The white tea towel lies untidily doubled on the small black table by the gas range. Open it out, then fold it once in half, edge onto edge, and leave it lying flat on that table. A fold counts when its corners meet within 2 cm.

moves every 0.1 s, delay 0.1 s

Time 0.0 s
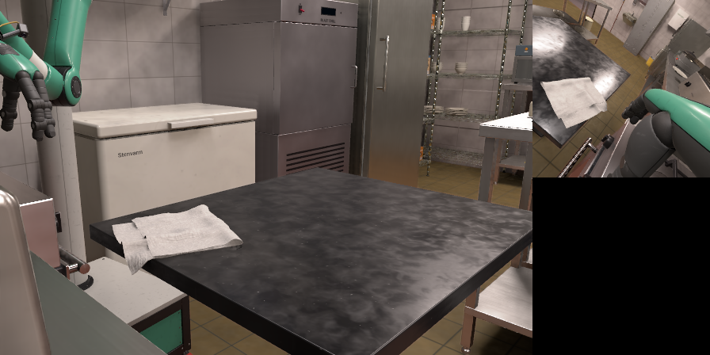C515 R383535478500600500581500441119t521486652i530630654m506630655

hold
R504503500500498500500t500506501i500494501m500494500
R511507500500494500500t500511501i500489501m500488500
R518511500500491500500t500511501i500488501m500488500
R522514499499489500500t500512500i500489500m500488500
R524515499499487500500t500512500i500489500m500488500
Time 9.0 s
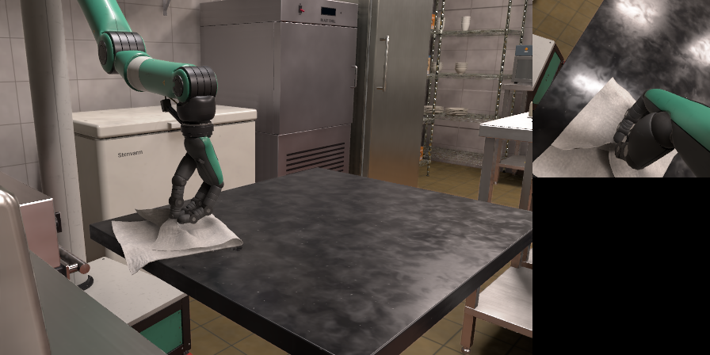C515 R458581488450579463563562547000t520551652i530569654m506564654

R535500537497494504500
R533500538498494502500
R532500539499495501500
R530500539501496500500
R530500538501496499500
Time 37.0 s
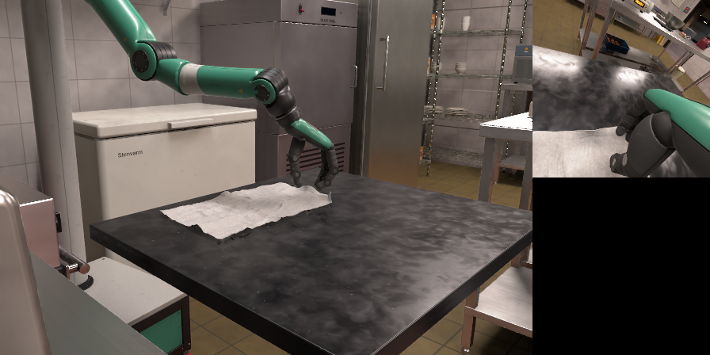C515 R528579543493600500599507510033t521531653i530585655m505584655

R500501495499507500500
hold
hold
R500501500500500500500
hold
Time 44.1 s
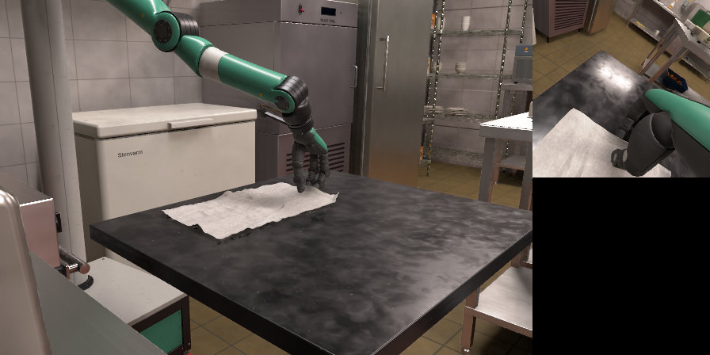C515 R527586557491599492571512569017t522539653i530576655m506576655

Rt500505500i500494500m500494500
Rt499505500i500494500m500494500
Rt499505500i500494500m500494500
Rt500505500i500494500m500494500
Rt500505500i500493499m500494500
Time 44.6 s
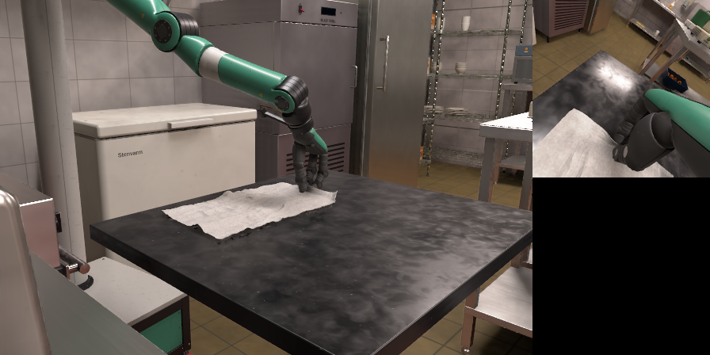C515 R527586557491599491571512569001t521546653i530567655m506567655

R499500500502500498500t500506500
R499501499503500496500t500507499m500497499
R499502498504500496500t501506498i500494498m500497499
R499502499504500497500t501510497i499492497m501496498
R499502500502500498500t501513496i499490497m501495498
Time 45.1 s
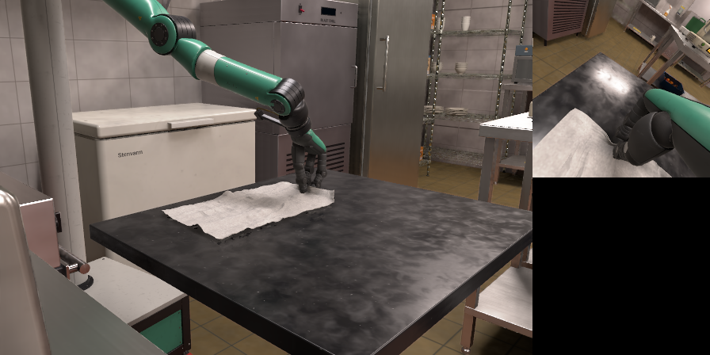C515 R527586557496600496572506570000t521547654i530564655m505562655

R499501500501500499500
hold
hold
hold
hold
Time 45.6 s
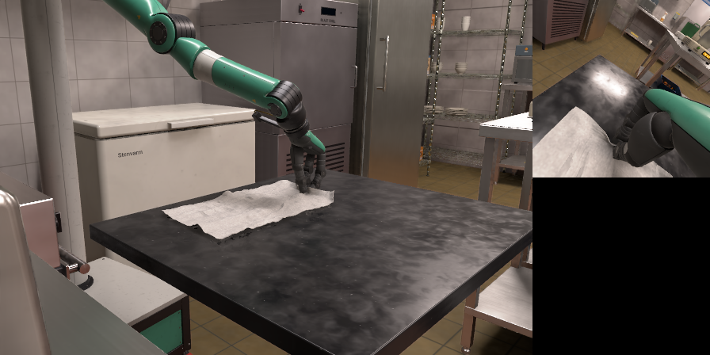C515 R527586557497600498572503570000t521546654i530563655m506562656

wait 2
R498498499500498500500
R496494497500497500500
R496492496500497500500
R496493497500497500500
R498496498
hold
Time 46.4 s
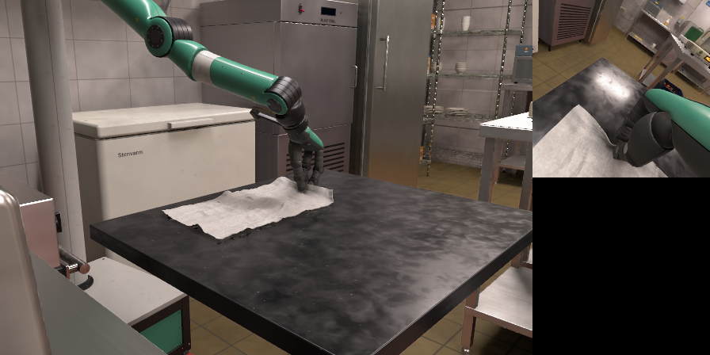C515 R525583555498600497568503573000t521546654i530563655m506561656

hold
hold
R494499494502500499500
R487499487504500497500
R480499480506500495500
